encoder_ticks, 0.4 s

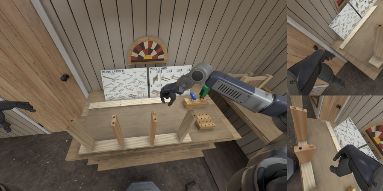R joints 55 88 -83 99 94 -65 -1, 485 -158 1156, -12 -2 -99, 70 71 -10, 9, tips 16 30 125, 15 64 125, 6 43 74, -10 40 66, -21 39 59. L joints 84 65 -43 75 75 -95 -41, 420 548 1168, 0 0 -100, -95 30 0, 94, tips 15 8 124, 21 -102 126, 4 -101 125, -12 -102 121, -28 -100 105. Torso joints 728. Base. Head -4 45. Camera 115 -5 1592, 70 -5 -71, -7 -100 0
2672,3053,1099,3171,3117,1304,2040,9,16,30,125,15,64,125,6,43,74,-10,40,66,-21,39,59,3000,2786,1554,2900,2899,968,1584,94,15,8,124,21,-102,126,4,-101,125,-12,-102,121,-28,-100,105,728,0,0,2048,2002,2559

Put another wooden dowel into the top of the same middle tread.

2720,2984,1082,3025,3150,1288,1815,9,16,29,125,15,64,126,6,43,74,-10,40,66,-22,40,59,3001,2786,1554,2900,2899,967,1584,94,15,8,124,21,-102,126,4,-101,125,-12,-102,121,-28,-101,105,727,0,0,2048,2002,2559
